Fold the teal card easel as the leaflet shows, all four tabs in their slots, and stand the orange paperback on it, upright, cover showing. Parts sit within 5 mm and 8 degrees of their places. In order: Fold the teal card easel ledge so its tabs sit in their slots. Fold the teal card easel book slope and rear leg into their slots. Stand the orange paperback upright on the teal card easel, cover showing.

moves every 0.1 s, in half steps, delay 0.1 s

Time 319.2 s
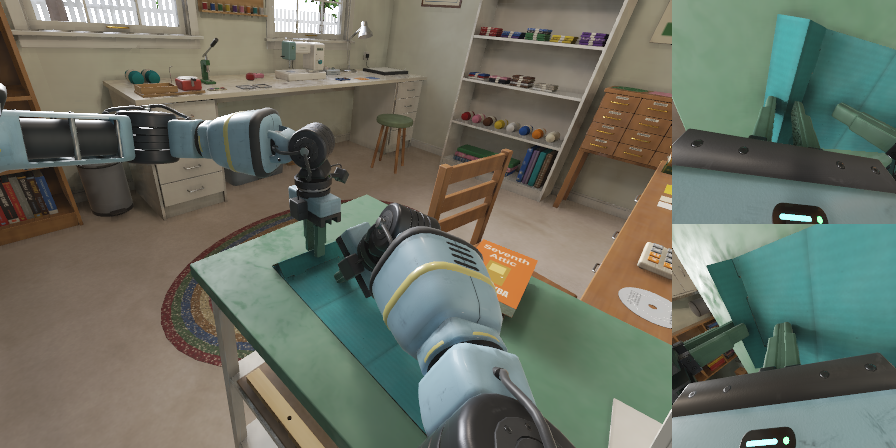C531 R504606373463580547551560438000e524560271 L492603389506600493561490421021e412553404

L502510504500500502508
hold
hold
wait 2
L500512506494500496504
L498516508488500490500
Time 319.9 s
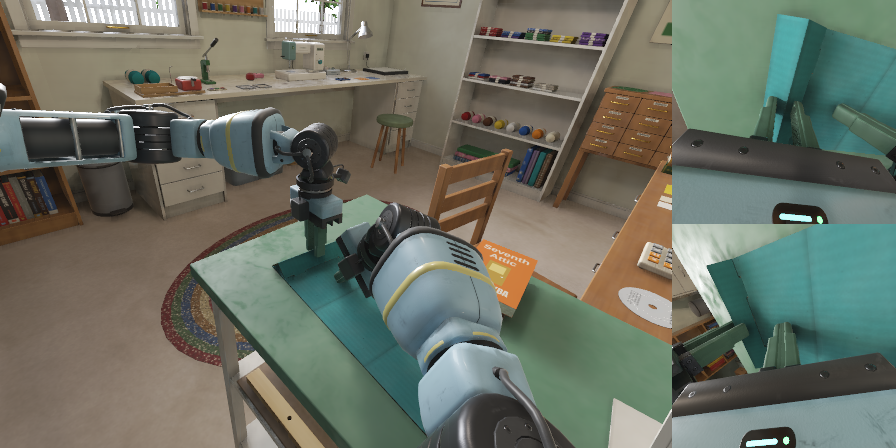C531 R504606373463580547551560438000e524560271 L492603389505600493561491421020e414553403

L494520510484500488500
L494524512484500490500
L498522508
L502520502504500506500
L504518498518500516500
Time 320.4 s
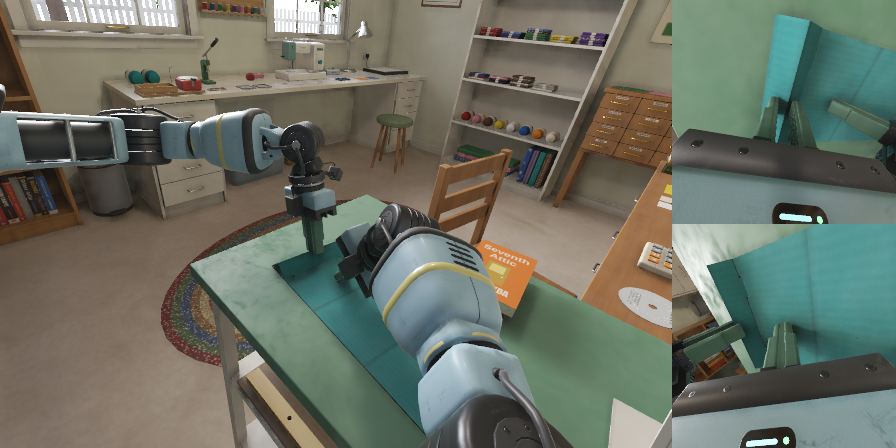C531 R504606373464580547551560438000e524560271 L492602389516597480559475423016e408555406

L506514498524498520500
L504514498516500514500
L504514500506500506500
L504512500500500502508
hold
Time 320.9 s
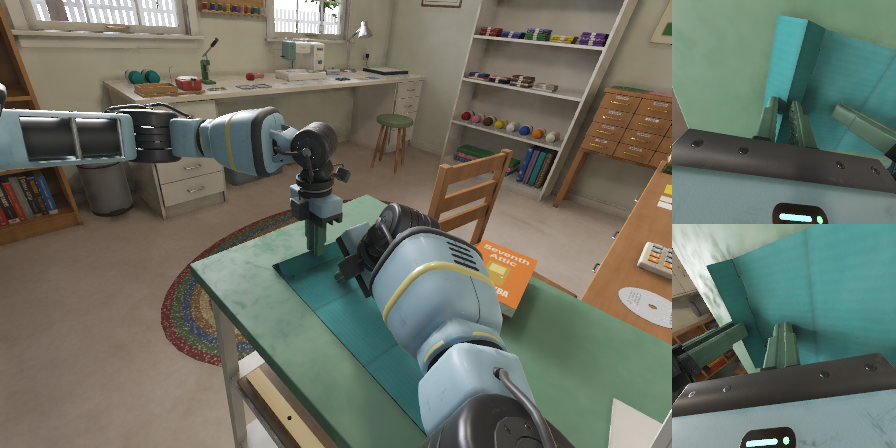C531 R504606373463580547551559438000e524560271 L492602389506600494561492421017e414552403

hold
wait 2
L500516502492500496505
L498518506486500490500
L494520510484500488500
L494522512484500490500
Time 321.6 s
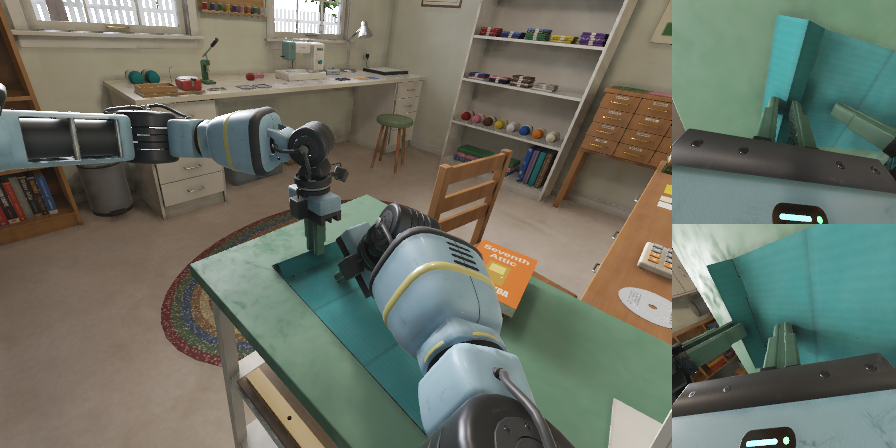C531 R504606373463580547551560438000e524560271 L492602389510599488561485422016e411554404

L498520506
L502518502504500504500
L504516498516500514500
L506512498524500522500
L506512498518500516500
